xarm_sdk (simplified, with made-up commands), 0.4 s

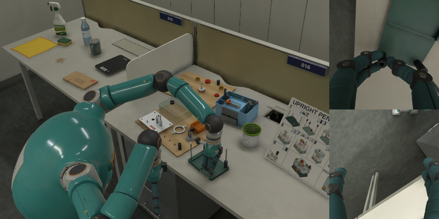R 343 -265 225, 0 0 -100, 0 100 0, 126, tips 0 -75 146, 12 74 147, -12 74 147. L 578 -20 66, -3 -1 -100, 67 74 -3, 5, tips 0 11 146, 12 -10 147, -12 -12 146. Base. Camera 389 -1113 1196, 1 81 -59, 100 -6 -7
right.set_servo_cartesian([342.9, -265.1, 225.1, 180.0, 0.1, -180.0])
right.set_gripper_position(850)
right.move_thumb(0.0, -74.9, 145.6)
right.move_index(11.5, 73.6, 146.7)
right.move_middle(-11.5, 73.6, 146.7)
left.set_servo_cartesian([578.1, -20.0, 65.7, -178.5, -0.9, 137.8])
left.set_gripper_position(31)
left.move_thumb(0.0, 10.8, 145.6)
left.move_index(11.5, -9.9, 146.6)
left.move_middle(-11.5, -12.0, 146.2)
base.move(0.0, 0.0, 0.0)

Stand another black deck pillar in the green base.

right.set_servo_cartesian([342.8, -265.2, 225.1, 180.0, 0.1, -180.0])
left.set_servo_cartesian([578.1, -19.9, 48.8, -178.5, -0.8, 137.8])
left.set_gripper_position(0)
left.move_thumb(0.0, 8.8, 145.1)
left.move_index(11.5, -7.8, 146.1)
left.move_middle(-11.5, -9.9, 145.6)
base.move(0.1, -0.1, 0.0)
